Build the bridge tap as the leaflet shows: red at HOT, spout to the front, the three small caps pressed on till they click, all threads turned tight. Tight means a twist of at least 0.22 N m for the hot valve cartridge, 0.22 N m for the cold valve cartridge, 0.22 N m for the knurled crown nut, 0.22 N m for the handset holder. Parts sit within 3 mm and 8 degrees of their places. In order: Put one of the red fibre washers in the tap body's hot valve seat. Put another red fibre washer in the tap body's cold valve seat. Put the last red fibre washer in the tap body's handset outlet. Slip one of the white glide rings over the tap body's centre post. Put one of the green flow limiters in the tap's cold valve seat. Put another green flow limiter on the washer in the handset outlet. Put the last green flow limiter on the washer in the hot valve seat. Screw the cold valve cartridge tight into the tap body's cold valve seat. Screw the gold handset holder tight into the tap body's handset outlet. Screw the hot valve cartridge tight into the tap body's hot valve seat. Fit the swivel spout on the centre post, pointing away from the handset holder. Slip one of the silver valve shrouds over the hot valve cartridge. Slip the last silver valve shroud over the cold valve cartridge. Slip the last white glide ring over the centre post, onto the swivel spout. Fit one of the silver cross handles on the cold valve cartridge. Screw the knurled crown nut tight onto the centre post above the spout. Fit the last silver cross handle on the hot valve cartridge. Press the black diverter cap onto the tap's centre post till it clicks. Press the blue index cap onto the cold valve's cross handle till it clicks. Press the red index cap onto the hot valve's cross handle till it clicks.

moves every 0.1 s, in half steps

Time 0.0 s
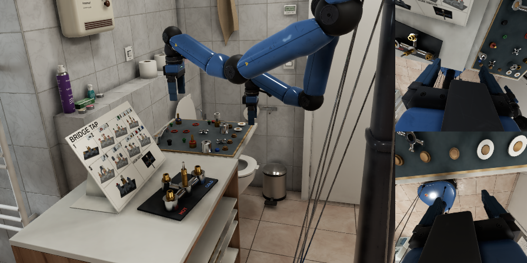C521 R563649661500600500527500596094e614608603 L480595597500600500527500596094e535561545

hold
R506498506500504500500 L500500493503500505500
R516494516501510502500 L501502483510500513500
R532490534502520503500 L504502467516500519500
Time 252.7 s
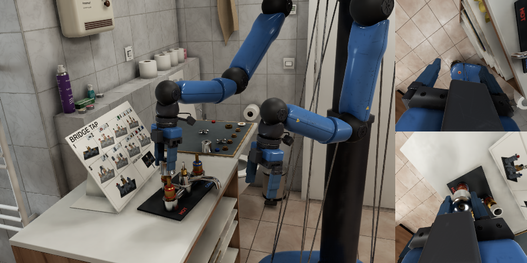C521 R471627503488599488430500572046e533576567 L541637478482598492457500590094e619607515

R500550502
R500554502
R502552502
R502540500
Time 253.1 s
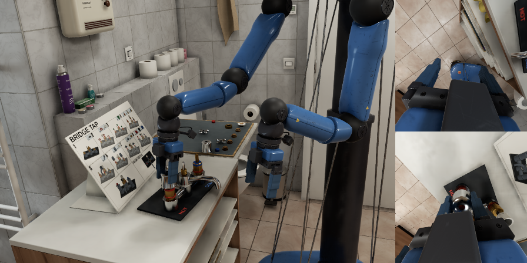C521 R471639503488599488430500572046e533576567 L540637478482598492457500590094e619607515

R500528500
R500522500
R500520500
R500524500
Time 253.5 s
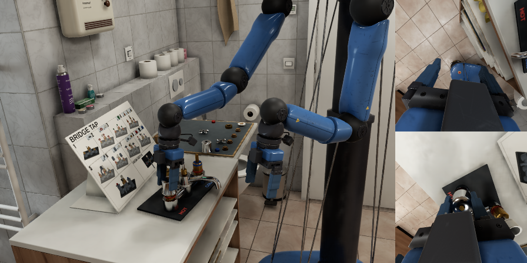C521 R471644503488599488430500572046e533576567 L541637478482598492457500590094e619607515

R500530500
R500526500
R502514500
R502506500
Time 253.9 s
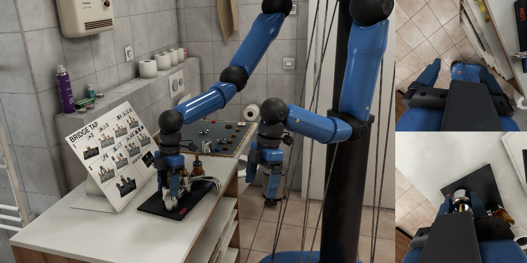C521 R471649503488599488430500572046e532574566 L540637478482598492457500590094e619607515

hold
hold
R500500500500500500514
hold
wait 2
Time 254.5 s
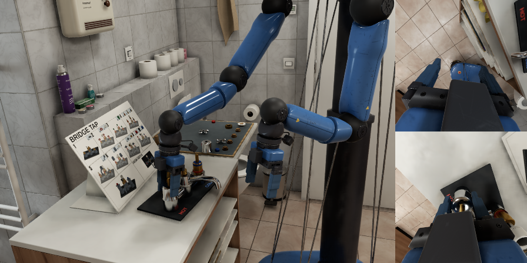C521 R471649503488599488430500572058e532574566 L541637478482598492457500590094e619607515

hold
hold
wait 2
R500484502
R500468502
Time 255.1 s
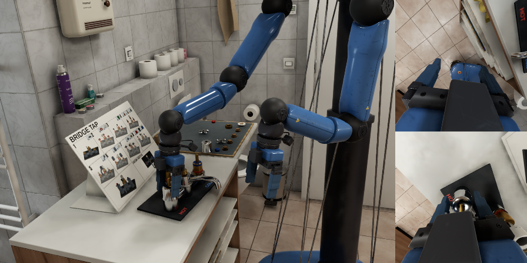C521 R471648503488599488430500572060e533575566 L541637478482598492457500590094e619607515

R500446500
R502424502
R505412512500506500500
R508412527500512500500
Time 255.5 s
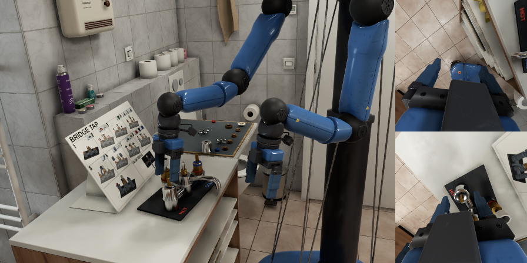C521 R471633504487598488431500573060e534578568 L540637478482598492457500590094e619607515

R515432553498524502500
R523462578498536502503
R526492594500542502500
R527510598500544502500
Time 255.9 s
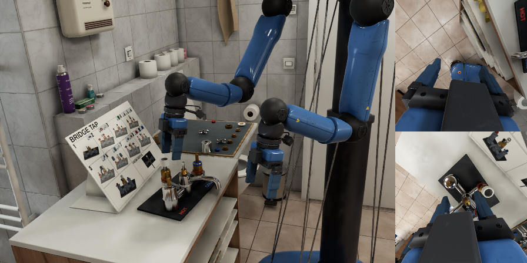C521 R475623519483598490451500587061e541588578 L541637478482598492457500590094e619607515

R529520602498546502500
R531522600498546504500
R529522600500546504500
R529522602502546502500
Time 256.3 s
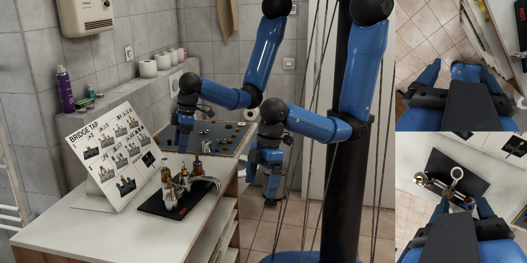C521 R482627541477597495483501599063e552599592 L541637478482598492457500590094e619607515

R529522602502546504500
R531520602500546504500
R531520602500546504500
R529520600502546504500
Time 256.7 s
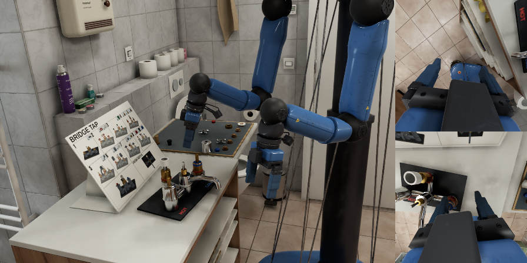C521 R488632563474597504518501598063e563605604 L541637478482598492457500590094e619607515

R531522600502546504500
R531520602502546504500
R531520602504546504500
R531520600504544502500
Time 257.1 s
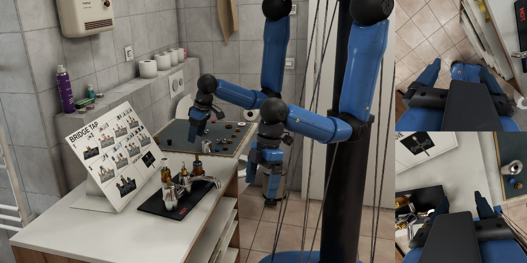C521 R495636585475596514551500586063e575608613 L541637478482598492457500590094e619607515

R533520600504544502500
R533520600504546504500
R531520600504546504500
R531522600504544504500
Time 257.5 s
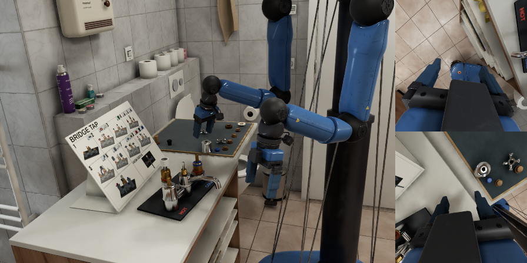C521 R502641608480595524577500564063e586608618 L541637478482598492457500590094e619607515

R528528592504540502500
R523532582504534502500
R513530557502522502500
R505526532502510500500
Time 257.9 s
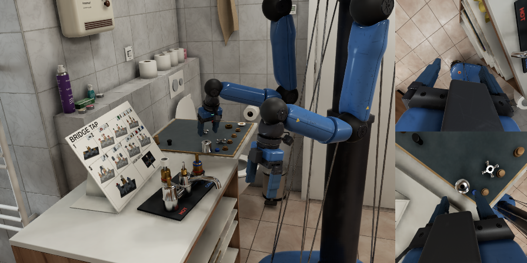C521 R507647625485594530590500543063e593607618 L541637478482598492457500590094e619607515

R499514512502504500500
hold
hold
hold
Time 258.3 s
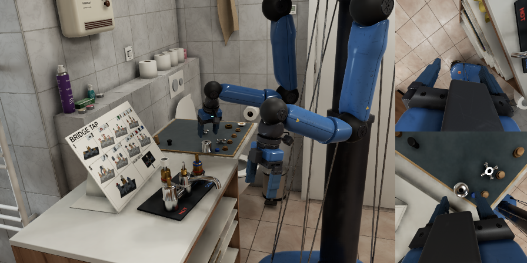C521 R507649626486594531591500541063e594607618 L541637478482598492457500590094e619607515

hold
hold
hold
R498500500
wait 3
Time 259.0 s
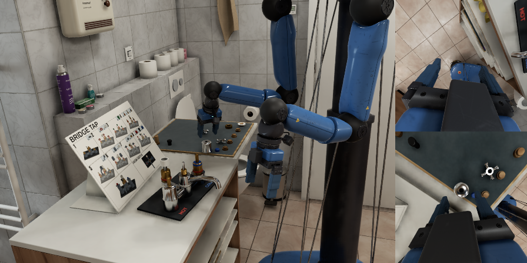C521 R507649626486594531591500541063e593607618 L541637478482598492457500590094e619607515

R498512504
R497526510
R493544517
R492558519
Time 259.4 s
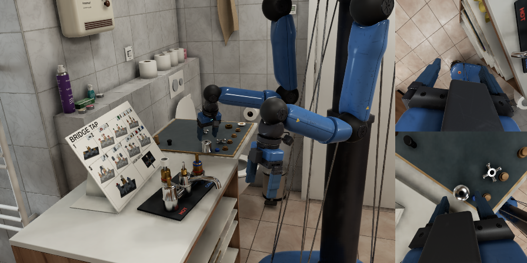C521 R506655628486594531591500541063e593607618 L541637478482598492457500590094e619607515

R491552517
R495538512
R497524508
R499516506
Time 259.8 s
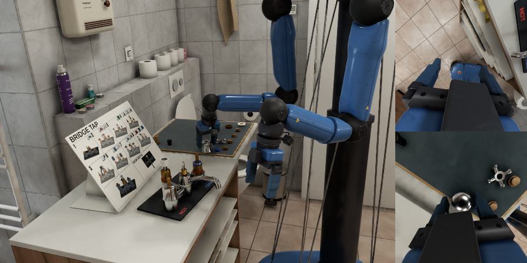C521 R505664631486594531591500541063e593607617 L540637478482598492457500590094e619607515

R498508504
hold
hold
R502500500500500500474
hold
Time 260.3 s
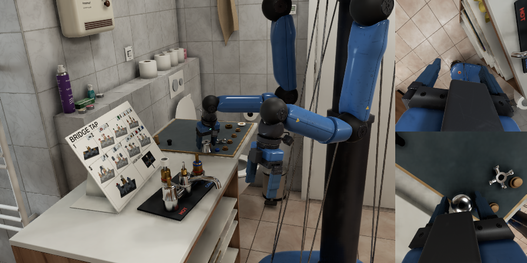C521 R504665632486594531591500541063e592607617 L541637478482598492457500590094e619607515

hold
hold
hold
hold
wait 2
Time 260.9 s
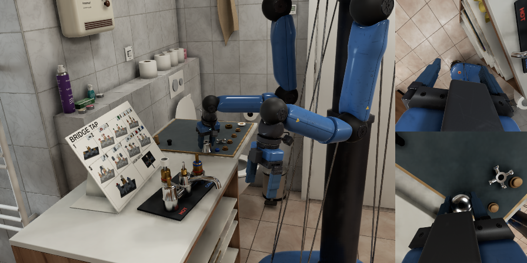C521 R505665632486594531591500541046e593607617 L541637478482598492457500590094e619607515

R500484500
R499466494500496500500
R496448472500482500500
R491436445500466500500
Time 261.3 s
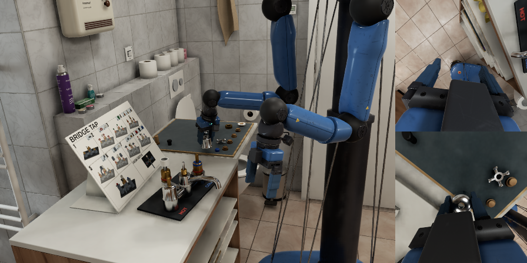C521 R504657628483594530587500550046e593607618 L540637478482598491457500590094e619607515

R487438421500450500500
R484446407500440500500
R483452401500436500500
R483454399500436498500
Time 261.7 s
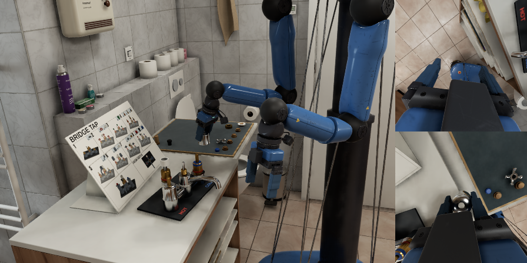C521 R501645607472594520557499582046e592607620 L541637478482598492457500590094e619607515

R485456397498436498500
R485456397498434500500
R485454397498434500500
R487454395500434500500
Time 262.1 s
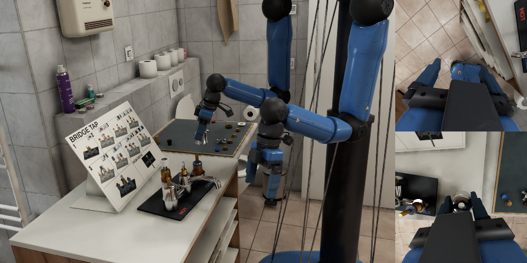C521 R498635585466594504511500599046e585608618 L541637478482598491457500590094e619607515

R487454395500434500500
R489454395498436500500
R489456397498436498500
R489456397500434500500
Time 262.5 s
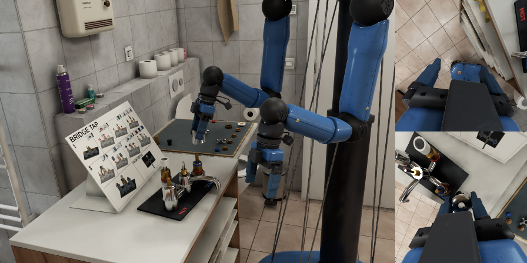C521 R495626562468594488463500593046e573607611 L541637478482598491457500590094e619607515

R489462401500436500500
R492474410498444500500
R494492436498460500500
R497508466498478500500
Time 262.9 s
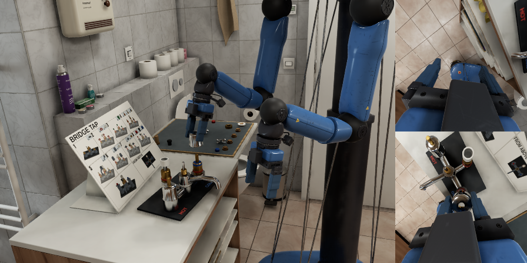C521 R493622545475594477432500573046e564605603 L540637478482598492457500590094e619607515

R499508486500490500500
R502502498500498500500
hold
hold
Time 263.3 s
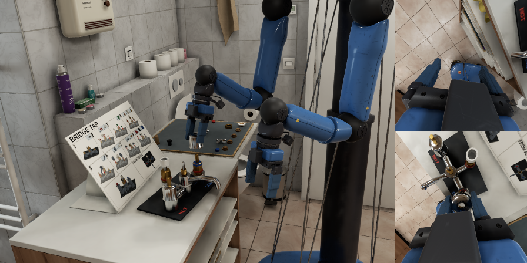C521 R494623545475594476430500572046e563605602 L541637478482598492457500590094e619607515

R500510500
R500526500
R500540500
R500550500
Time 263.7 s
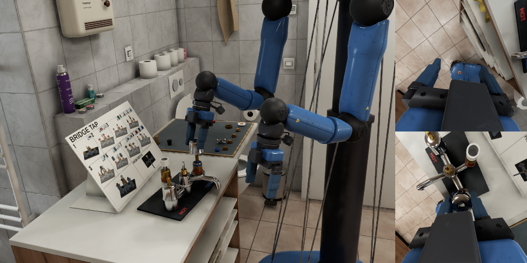C521 R493629544475594476430500572046e565605604 L541637478482598492457500590094e619607515

R500554502
R500552502
R500540500
R502528500
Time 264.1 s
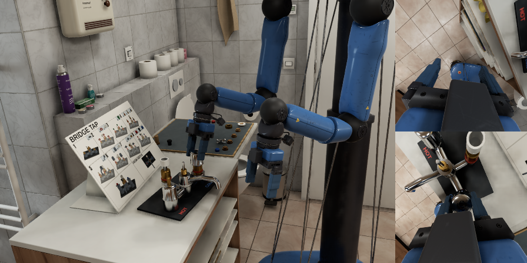C521 R493640544475594476430500572046e568606606 L541637478482598492457500590094e619607515

R502522500
R500522500
R500526500
R500530500
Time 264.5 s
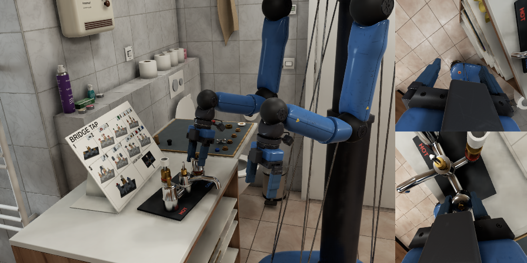C521 R493646544475594476430500572046e569606607 L541637478482598492457500590094e619607515

R500524502
R500514502
R500506500
hold
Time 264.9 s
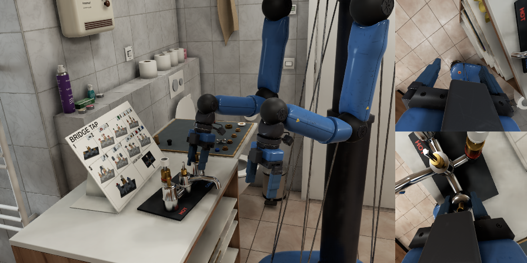C521 R493649544475594476430500572046e570607607 L541637478482598492457500590094e619607515

hold
R500500500500500500514
hold
hold
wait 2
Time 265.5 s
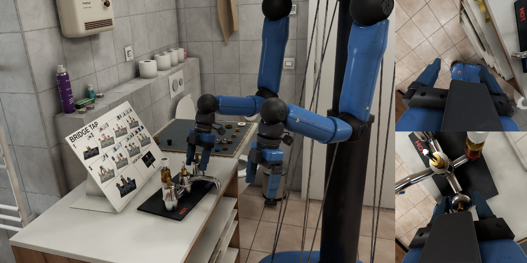C521 R493649544475594476430500572060e570607607 L541637478482598492457500590094e619607515

hold
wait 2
R502484500
R502466500
R500444500
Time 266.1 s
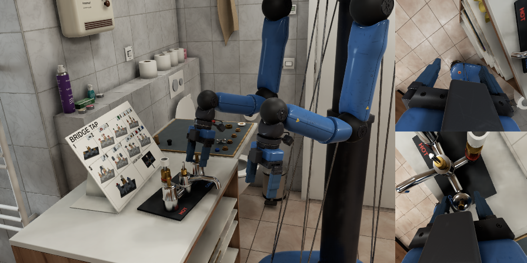C521 R494644544475594476430500572060e569607607 L541637478482598492457500590094e619607515

R499432506
R495440531500508498500
R491458559502518496496
R489480585504526496500
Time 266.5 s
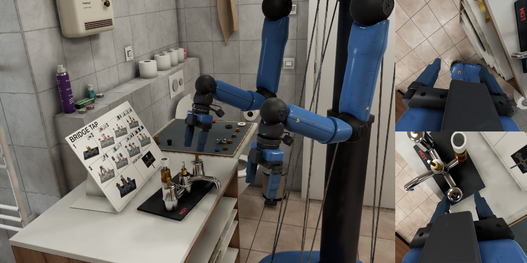C521 R492632553475594479437501578060e568606607 L541637478482598492457500590094e619607515

R487496602504532496500
R485504610504534496500
R486506612504534496500
R488508611504534496500
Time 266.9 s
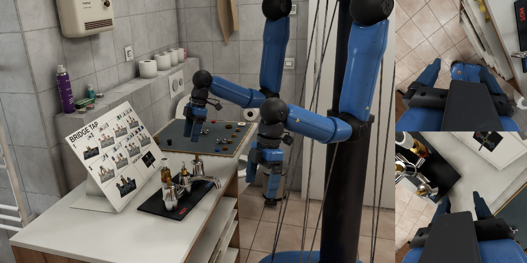C521 R489633577474596487459501591056e572607613 L541637478482598492457500590094e619607515

R487510610504534496500
R491510609503536494500
R496510611503536494500
R500510612503536494500
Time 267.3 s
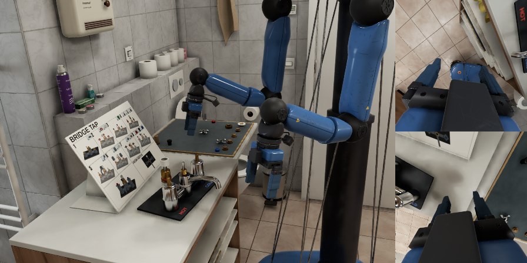C521 R488635601476597495484501599056e575608615 L541637478482598492457500590094e619607515

R504508612503536494500
R510508610501538494500
R515510607501538494500
R521510607501538494500
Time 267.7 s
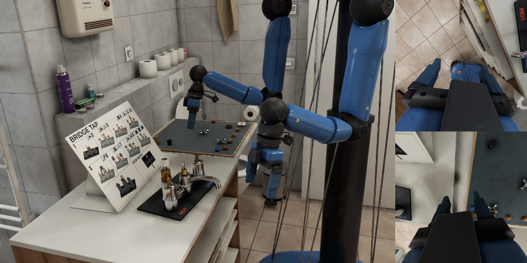C521 R490637625480598502512501599056e576608617 L541637478482598492457500590094e619607515

R527510604501538494500
R533510602499536494500
R537510599499536494500
R543508599499538494500
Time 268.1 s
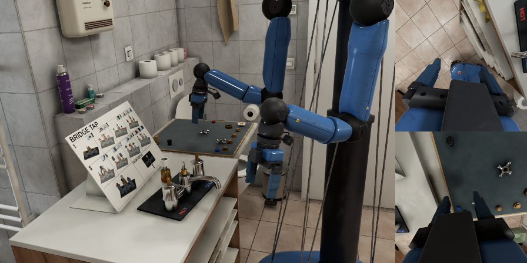C521 R498639647486599505539501592056e577608618 L541637478482598492457500590094e619607515

R547508596499538494500
R552508592499536494500
R558508589497536494500
R564510589497538494500
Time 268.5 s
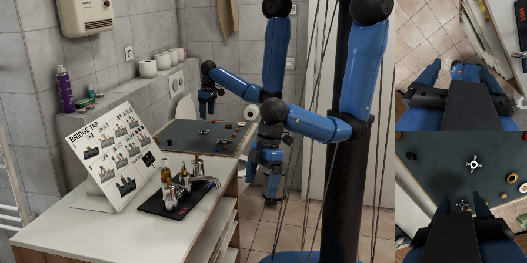C521 R510640667491599506563501578056e577608620 L541637478482598492457500590094e619607515

R570510584497536494500
R575508580497536494500
R577508578497536494500
R581508573498534496500
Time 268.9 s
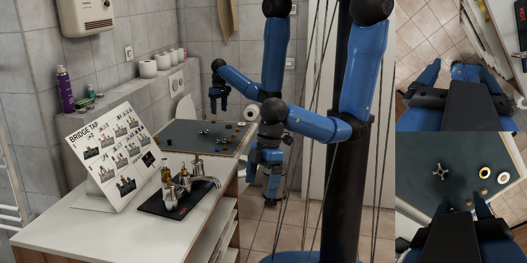C521 R526642685496600505582501558056e577608622 L541637478482598492457500590094e619607515

R584508569496532496500
R586508567496532496500
R588510563496532496500
R585516559498530496500
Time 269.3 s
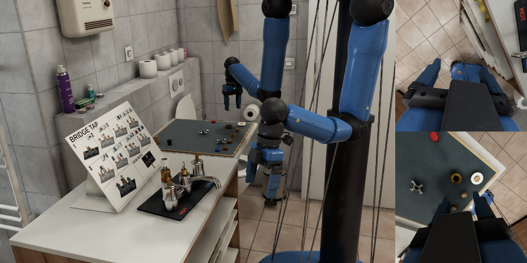C521 R545644698498600501593501536056e577607627 L541637478482598492457500590094e619607515

R577522554498528496500
R553526536498518496500
R528524518500510498500
R511516507
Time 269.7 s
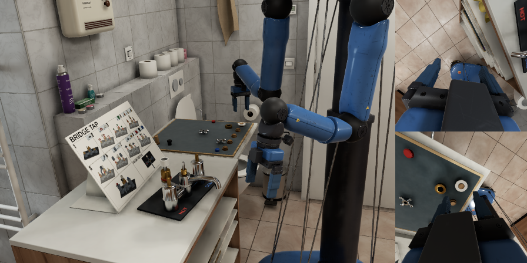C521 R555649705500600500597500524056e577607630 L541636478482598492457500590094e619607515

hold
hold
hold
R500514502
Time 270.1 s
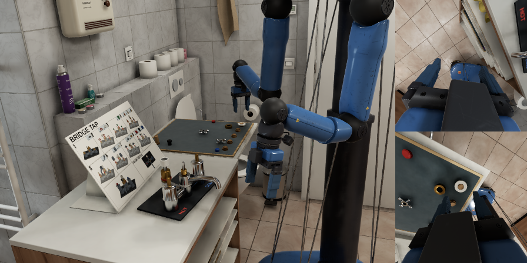C521 R555650705500600500597500525056e577607630 L541637478482598492457500590094e619607515

R500532502
R500554500
R500568498
R500560498
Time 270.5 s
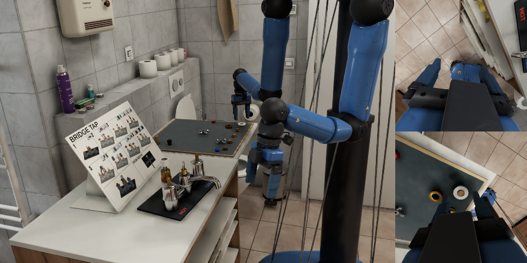C521 R555663705500600500597500525056e578607629 L541637478482598492457500590094e619607515

R500544500
R500530500
R500520500
R500510500
